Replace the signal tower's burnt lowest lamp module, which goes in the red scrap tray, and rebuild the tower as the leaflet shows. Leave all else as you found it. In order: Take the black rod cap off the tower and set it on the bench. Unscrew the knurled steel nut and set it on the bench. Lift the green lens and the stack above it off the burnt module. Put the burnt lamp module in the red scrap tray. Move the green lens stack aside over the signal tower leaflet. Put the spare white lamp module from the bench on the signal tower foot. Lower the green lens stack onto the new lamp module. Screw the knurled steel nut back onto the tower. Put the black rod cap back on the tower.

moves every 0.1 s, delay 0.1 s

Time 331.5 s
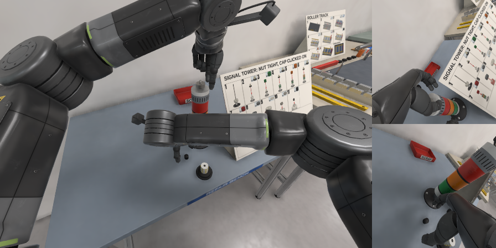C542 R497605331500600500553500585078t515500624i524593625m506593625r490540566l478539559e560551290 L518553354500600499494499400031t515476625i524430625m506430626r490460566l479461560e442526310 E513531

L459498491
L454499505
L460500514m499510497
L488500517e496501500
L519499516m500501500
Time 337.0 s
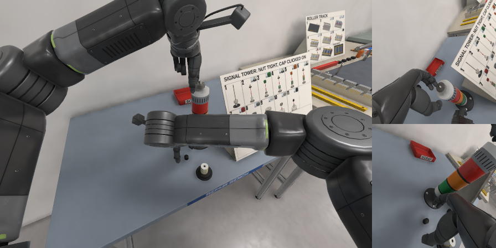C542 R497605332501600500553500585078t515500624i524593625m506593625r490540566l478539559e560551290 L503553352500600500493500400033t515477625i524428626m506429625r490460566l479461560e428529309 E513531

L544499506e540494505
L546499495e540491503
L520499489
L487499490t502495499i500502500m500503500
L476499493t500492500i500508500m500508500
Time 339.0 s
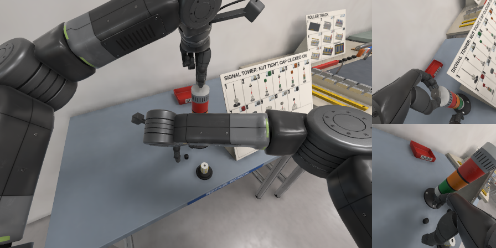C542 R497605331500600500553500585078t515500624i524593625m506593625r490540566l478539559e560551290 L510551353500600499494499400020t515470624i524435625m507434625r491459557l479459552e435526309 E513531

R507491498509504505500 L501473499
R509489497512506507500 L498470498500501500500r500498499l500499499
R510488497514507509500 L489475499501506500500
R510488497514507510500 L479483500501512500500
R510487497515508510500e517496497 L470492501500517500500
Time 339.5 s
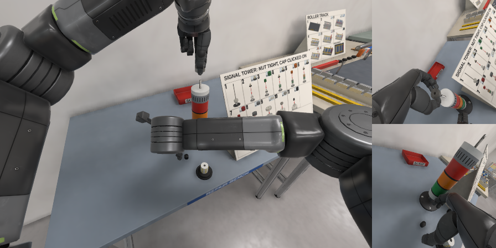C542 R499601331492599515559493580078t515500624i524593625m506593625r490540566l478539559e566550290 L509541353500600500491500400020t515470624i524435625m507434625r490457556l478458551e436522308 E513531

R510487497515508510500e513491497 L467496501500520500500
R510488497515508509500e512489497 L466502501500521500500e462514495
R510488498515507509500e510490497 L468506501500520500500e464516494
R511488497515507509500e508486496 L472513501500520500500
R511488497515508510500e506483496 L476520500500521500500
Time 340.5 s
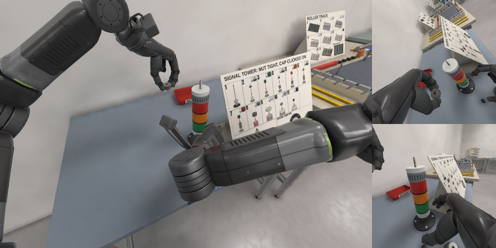C542 R508589332473571565582482554078t515500624i524593625m506593625r490540566l478539559e574538287 L484557354500600500431500428020t515470624i524435625m507434625r490457556l478458551e405541303 E513531

R509489498515507510500e492486498 L494557499500521500500
R508492498515508510500e488490500 L494560498500521500500
R506493501515508509500e484492501 L495559499500520500500
R504498503515508509500e484504504 L495559499500520500500
R502502505515508509500e489523508 L495555500500518500500
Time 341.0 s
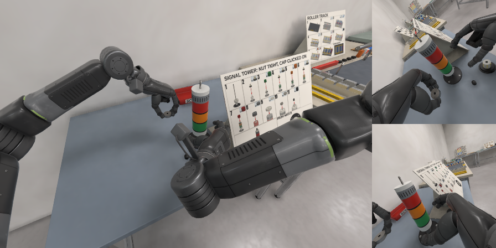C542 R512584332473548584591484539078t515500624i524593625m506593625r490540566l478539559e570532286 L481585354500600500410500456020t515470624i524435625m507434625r490457556l478458551e399556300 E513531

R500505506515508510500e492533509 L497543499500513500500
R500507507515507510500e486526507 L499533499500508500500
R499506507515507509500e476508504 L500523499500504500500
R499507506514507509500e468497502 L500522498500502500500
R499503505511506507500e471493500 L500518499
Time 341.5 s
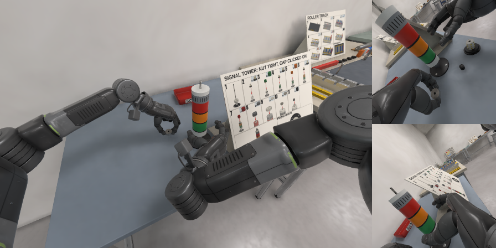C542 R512586336479521595597491524078t515500624i524594625m506593625r490540566l478539559e562541289 L479607354500600499403500475020t515470624i524435625m507434625r490457556l478458551e398565299 E513531

R500502503507504505500e479494499 L500515499
R501500501504502502500 L501509499
hold
R501499499500500500500 L501499499
hold
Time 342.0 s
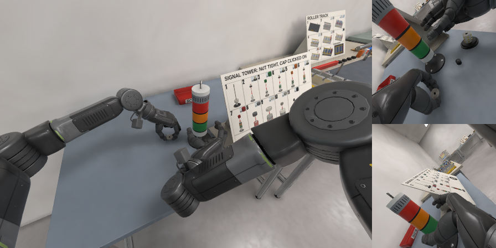C542 R512587339483508598598496517078t515500624i524594625m506593625r490540566l478539559e554539289 L479613355500600499403500476020t515470624i524435625m507434625r490457556l478458551e399568299 E513531

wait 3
R500499499
hold
hold
R499503506502501501500t500505500i500495500m500495500e500511502 Lt500491498i499504499m499505499
R498507514504502503500e501523504 Lt500501500i500501500m500501500
R497512523506503504500i500495500m500495500e502535505 Li500499500m500499500
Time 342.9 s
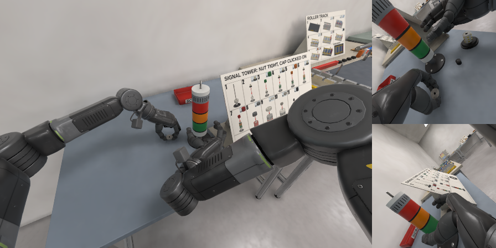C542 R512588340484507598599496516074t515502625i524591625m506591625r490540566l478539559e554541290 L479613355500600500403500476021t515471624i524435625m506434625r490457556l478458551e399568299 E513531

R497513527506503504500t500504500e502538503 Lt500501500i500498500m501498500
R498511524t500516500i499492500m500492499r500500498l500501499e502532501 Lt500501500i500497500m500497500
R498507517t500503500i500498500m500498500r500500501l501500500e501521500 L501498499t500499500i500500499m500500499
R499504508t499498500i500501500m500501500r500500501 L501493498t500505500i500495500m500495500r500501501l500501501
Rt499499500i500498500m500498501l500500501 L501484499t500511500i500489500m500490500r500502504l501502503
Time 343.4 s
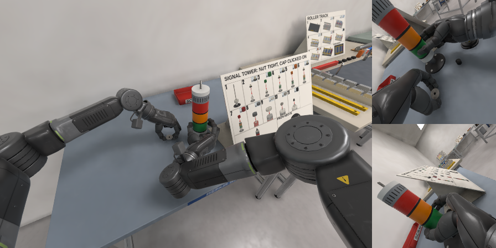C542 R510593351487501599599500513056t515512625i524584625m506584625r490540565l479539559e555556291 L479613355500600499403500476025t515473624i524433624m507432625r490457556l478458551e399568299 E513531

Rt500503500i500495500m500495500 L500471499t500517500i500483501m500484500r500501503l501502506
R501499499500500501500t500504500i500495500m500495500 L500464499t500519500i500482500m500483500r500502506l500501503
Rt500504500i500499500m500499500 L500466499i500488500r500500504
R501499499500500500500t500504500i500501500m500501500 L501476499r500500504l500500502
Rt500499500 L501488499r500500503
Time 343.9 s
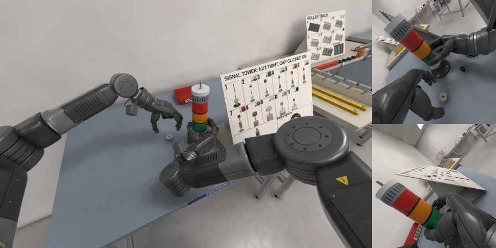C542 R510593352487500599599500513054t515513625i524582626m506582626r490540566l478539560e555556291 L479600355500600500403500476067t515494624i524412625m507412625r490459562l478460555e399564300 E513531

Rt501515498i499492499m500491498r500500498l501500499 L501494500
Rt502531493i499482498m500483496r500500497l501500497 Ll500500502
Rt504544485i498476495m500477493 Lr500501501
Ri498478496r500500497l501500497
Rt504545484i498476495m499476493r500500497l501500498 Lr500500501
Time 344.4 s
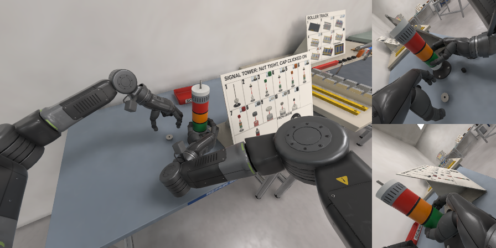C542 R510593352487501599599500513049t515516624i524580625m507580625r490540563l479539557e555556291 L479598355500600499403500476070t515496624i524411625m507411625r490460565l478460558e399563300 E513531

Rl500500498 Ll501501501
R501498499i498475495r500500497l500500498
Rl500500498
hold
Ri498476495r500501497l500501498
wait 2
Li499499500m499501500
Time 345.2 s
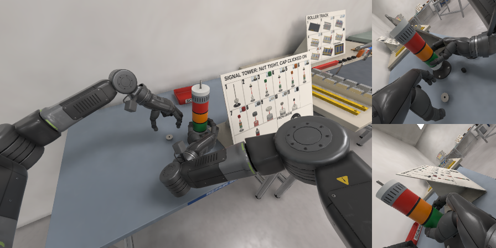C542 R510593352487501599599500513048t515516625i523579625m506579625r491541557l479540552e555556291 L479598355500600499403500476070t515496624i524411625m507411625r490460566l479461560e399563300 E513531

Rr499501499l500501499 Lt500504501i498495501m499511498
Lt500510500i495489500m498534482
Lt500514499i493486499m499541463
Rr500502499 Lt500512498i493489498m501532458
Lm501513470
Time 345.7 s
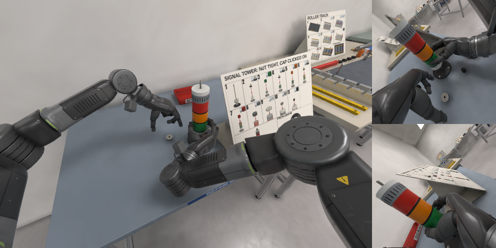C542 R510593352487501599599500513048t515516625i523579625m506579625r490541556l478541551e555556291 L479598355500600499403500476069t515507624i518397625m505450599r490460566l479461560e399563300 E513531

Lm501504487
Lm500501494
Lm500500496
R500496499 L501498499500499500500t500489502i500505502
R500492499 L501497499499498499500t500484502i500511502
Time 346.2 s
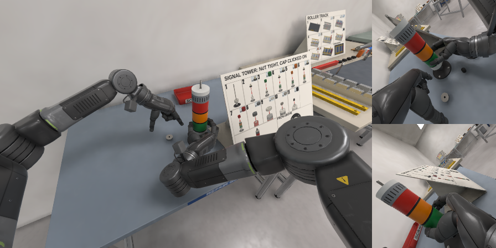C542 R510593352487501599599500513048t515516625i523579625m506579625r490543556l478541551e555556291 L479598355500600499403500475071t515512623i515394624m506457575r490460566l479461560e399563300 E513531

R501484498 L503494499497494497500t500484501i500511501
R501476498e507490500 L504491500495490494500t500489500i500512500
R501468499e509488500 L505488500494487493500t500490500i500511500
R501463499e510487499 L505487500493486492500t500488500i500512500
R501462499e508485499 L506487500493486492500t500494500i500512500
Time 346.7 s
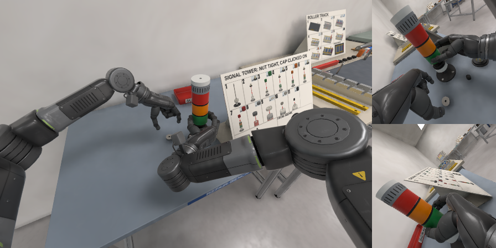C542 R510583351487501599599500513048t514516625i523579625m506579625r490543556l478541551e557552291 L480595355508599493408505462041t515491625i515413625m506456575r490460566l479461560e398563299 E513531

R501461499501500500500e508484498 L505487500493485492500t500497500i500510500
R500462499 L505488500493485492500t500498500i500505500
R500461499 L505487501493485492500i500503500
R501463498 L506489499492485492500t500497500
R501462499 L506488499492485492500i500504500
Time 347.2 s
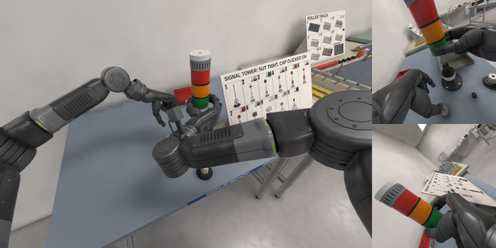C542 R510566352487501599599500513048t514516625i523579625m506579625r490543556l478541551e561543290 L483589356524596485421511439029t515484625i515424625m506456575r490460566l479461560e396562298 E513531

R501461499 L505487500493485491500t501489498i501512498m500500498r500500498l500500498
R500462499 L505487500493485492500t500499500i499500500m500500499r499500500l501500500
R502463497 L505488500493485492500i500497500m500500501l500500501e494495496
R505464494501498500500 L506488499493485492500m500500501r500500501l500500501
R512472487501496500500e517473489 L505488499493486492500
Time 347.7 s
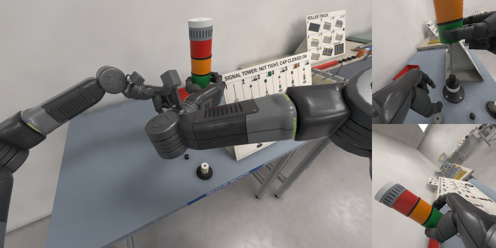C542 R510548351487501599599500513048t514516625i523579625m506579625r490543556l478541551e563533287 L486583356542589482441511420024t515481625i515426625m506457574r490460566l479461560e394561296 E513531

R521484479501494500500e525467483 L506487499493486492500
R526494473500492500500e529465479 L506487499493485492500
R529499471500491500500e531467476 L506489498493485492500
R529498471500491500500e529465472 L505488499493485492500
R529498471500492500500e526466470 L505488499492485492500
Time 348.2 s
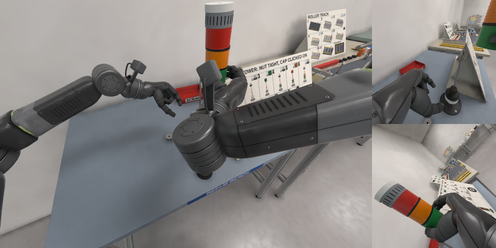C542 R520542340475500597597500525048t514516625i523579625m506579625r490543556l478541551e575517279 L489578356558580484464507407026t515482625i515425625m506457574r490460566l479461560e391559294 E513531

R527499472500492500500e524470469 L509494498493486492500
R525499475500493500500t506545483e525478472 L518504497494488493500
R521499480500494500500e524488478 L522512496495491495500
R515499485500496501500 L520512496
R508499491 L513509497
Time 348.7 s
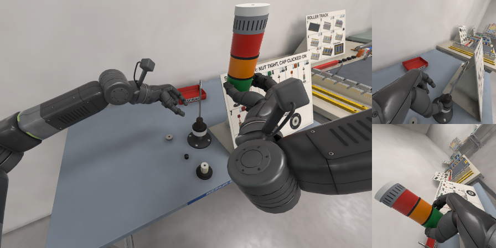C542 R532543329463500593593499537048t514516625i523579625m506579625r490543556l478541551e588505265 L496578356570571489484500401026t515482625i515425625m506457574r490460566l479461560e392560295 E513531

R503499495499499500500 L506505498
hold
hold
R501498499
L502499498t500495500i499502500
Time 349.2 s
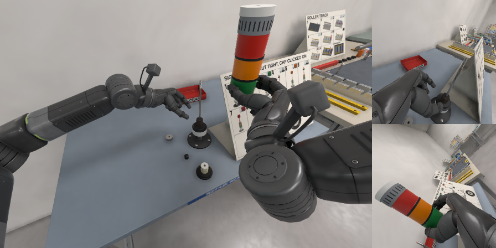C542 R533543327461500592592500539048t515516625i523579625m506579625r490543556l478541551e591505263 L499581355570571489485500401026t515482625i515425625m506457574r490460566l479461560e394561296 E513531

L506504498i499504500
L512510497t500498500i500502500
L519518496t501494499i501505500r500500499
L523521495500499500500t500499500i500502500r499500500
L521519495t500495499i500505499r500500499
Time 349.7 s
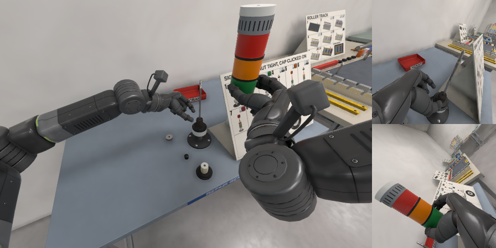C542 R533543328462500592592500538048t515516625i523579625m506579625r490543556l478541551e591505263 L504586355570571489485500401018t515476624i515429625m506457574r490460566l479461560e396563298 E513531

L516514497t500501500i499500500r500500501
L508507498
Lt500499500i500501500
Lt500493500i500507500
L500499499501500500500t500489500i501512500
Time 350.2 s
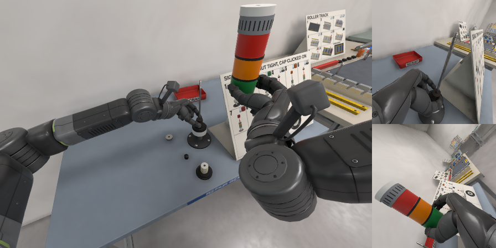C542 R533543328462500592592500538048t515516625i523579625m506579625r490543556l478541551e591505263 L509591354570571489485500401016t515475624i515430625m506457574r490460566l479461560e400566301 E513531

Lt500490500i501511500
L501499499500500500500t500497499i500503499r500500499
Lt500491496i501508496m500500497r500500497l500500498
Lt501485494i502515494l501500497
Lm500500497r500500497
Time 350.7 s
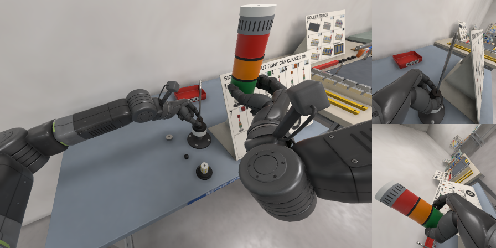C542 R533543328462500592592500538048t515516625i523579625m506579625r490543556l478541551e591505263 L509591354570571489485500401008t515469624i515436625m506456573r490460565l478461558e400566301 E513531

Lt502484495m500500497r500500497l501499497
Li503515495m500500497r500500497
Lm500500497r500500497l500500498
Lm500500497r500500497l500500498
L500494499
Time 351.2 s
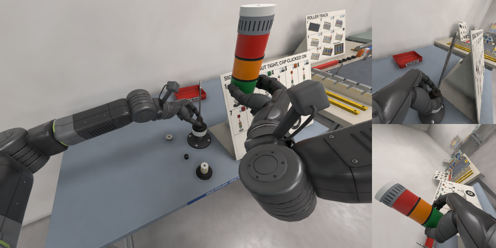C542 R533543328462500592592500538048t515516625i523579625m506579625r490543556l478541551e591505263 L509591354570571489485500401007t515469624i516437625m506456568r490460560l479460555e400566301 E513531

L500486499m500500497r500499497l500499498
L501474499
L501463499m500500497l500499498e502483504
L501454499e503478504
L500452499m500499498r500499499l500499499e504478504
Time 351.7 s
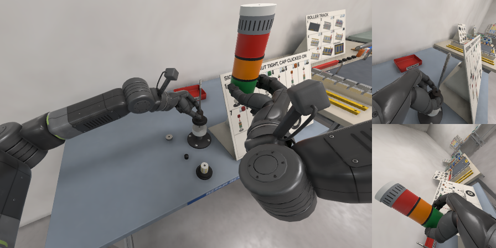C542 R533542327462500592592500538048t515516625i523579625m506579625r490543556l478541551e591505263 L509580354570571489485500401007t515469624i516436625m506456564r490459557l478459552e401563301 E513531

L501451498e505480504
L501453498e507480505
L501452499r499499499e509478505
L501452499
L500451499
